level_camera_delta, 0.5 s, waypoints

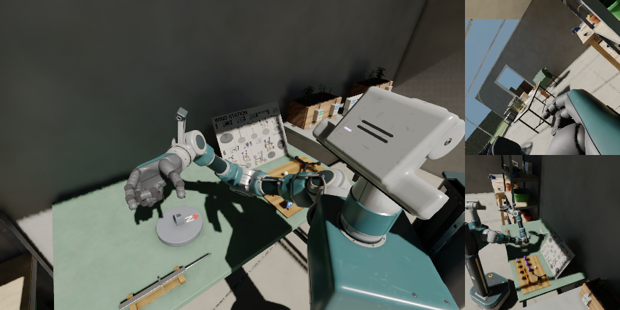R -135 290 287, 38 -2 -92, -92 -3 -38, 46, tips 15 3 126, 15 86 126, 6 44 75, -10 40 66, -21 39 60. Base. Camera 683, 1 56 83, 100 -2 0

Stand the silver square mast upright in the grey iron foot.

R487549504529471517478t500516499i500485499m500500500r500501500l501500500 B500500500
